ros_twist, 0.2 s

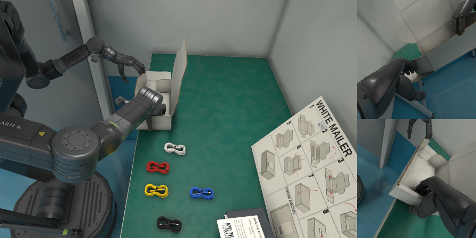R 498 25 818, -1 -8 -100, 19 98 -8, 35, tips 15 21 124, 21 70 124, 4 71 124, -13 73 121, -28 75 109. L 433 311 831, 31 -19 -93, -93 15 -34, 67, tips 15 -6 125, 21 -88 125, 3 -88 125, -12 -89 121, -28 -90 109. Base. Camera 490 -650 1533, 12 69 -71, 99 -13 4

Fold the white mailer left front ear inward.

right_twist: {linear: {x: 0.001, y: 0.000, z: -0.002}, angular: {x: 0.02, y: 0.00, z: 0.00}}
right_gripper: {position: 0.037}
right_thumb: {thumb_x: 0.000, thumb_y: 0.000, thumb_z: 0.000}
right_index: {index_x: -0.001, index_y: 0.008, index_z: 0.001}
right_middle: {middle_x: 0.000, middle_y: 0.007, middle_z: 0.001}
right_ring: {ring_x: 0.000, ring_y: 0.000, ring_z: 0.000}
right_little: {little_x: 0.000, little_y: 0.000, little_z: 0.000}
left_twist: {linear: {x: 0.079, y: -0.134, z: 0.036}, angular: {x: -0.15, y: 0.28, z: -0.07}}
left_gripper: {position: 0.068}
left_thumb: {thumb_x: 0.000, thumb_y: 0.000, thumb_z: 0.000}
left_index: {index_x: 0.000, index_y: 0.000, index_z: 0.000}
left_middle: {middle_x: 0.000, middle_y: 0.000, middle_z: 0.000}
left_ring: {ring_x: 0.000, ring_y: 0.000, ring_z: 0.000}
left_little: {little_x: 0.000, little_y: 0.000, little_z: 0.000}
cmd_vel: {linear: {x: 0.000, y: 0.000}, angular: {z: 0.00}}
